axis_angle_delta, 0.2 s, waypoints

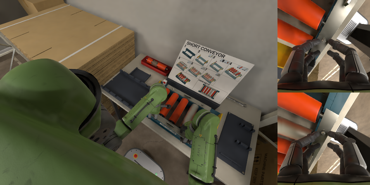R 376 -81 93, 0 0 -100, -90 -44 0, 21, tips 19 -19 146, 18 19 147, -18 18 147, -18 -18 146. L 378 147 94, 0 0 -100, -88 -47 0, 19, tips 18 18 147, 18 -17 147, -18 -17 146, -18 18 146. Base. Camera 88 43 783, 44 34 -83, 60 -80 0

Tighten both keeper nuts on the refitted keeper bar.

right position: 0.1 0.0 1.9; rotation: 0.98 -0.14 0.16 0.3; gripper: 2.2; thumb: 0.0 0.0 0.0; index: 0.0 0.1 -0.1; middle: 0.0 0.1 -0.1; ring: 0.0 0.0 0.0
left position: 0.0 0.1 1.9; rotation: -0.10 -0.95 0.28 0.1; gripper: 1.9; thumb: 0.0 0.1 0.0; index: 0.0 -0.1 0.0; middle: 0.0 0.0 0.0; ring: 0.0 0.0 0.0
base: 0.0 0.0 0.0
